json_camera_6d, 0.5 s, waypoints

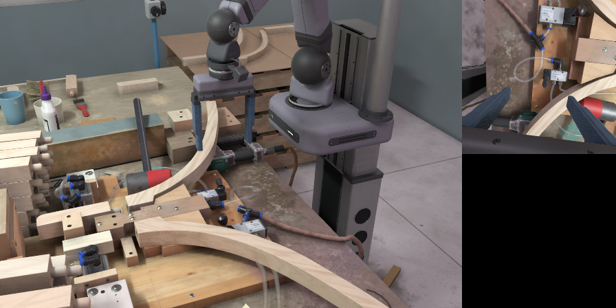R -16 -32 1191, 0 88 48, -95 16 -28, 112. Camera 1530, 0 -88 -48
{"arm": {"position": [-0.016, -0.032, 1.191], "rotation": [0.318, 0.456, -0.831, -0.948, 0.157, -0.277], "gripper": 0.112}}

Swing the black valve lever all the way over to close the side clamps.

{"arm": {"position": [0.003, -0.066, 1.182], "rotation": [0.321, 0.461, -0.827, -0.947, 0.163, -0.276], "gripper": 0.128}}
